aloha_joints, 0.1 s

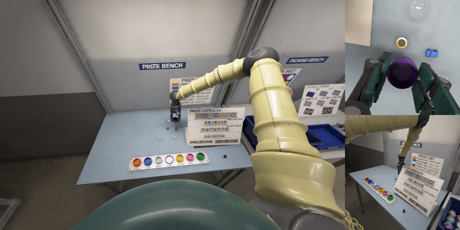R joints 108 27 41 95 107 50 -111, 775 -148 111, 0 -1 -100, 24 97 -1, 44. Torso joints 837. Base. Camera 130 -14 827, 69 -12 -71, -17 -99 0
[1.883, 0.463, 0.721, 1.654, 1.859, 0.875, -1.933, 0.40, 0.837, 0.000, 0.000, 0.000]

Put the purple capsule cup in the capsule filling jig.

[1.916, 0.436, 0.699, 1.783, 1.806, 0.831, -1.788, 0.36, 0.837, 0.000, 0.000, 0.000]
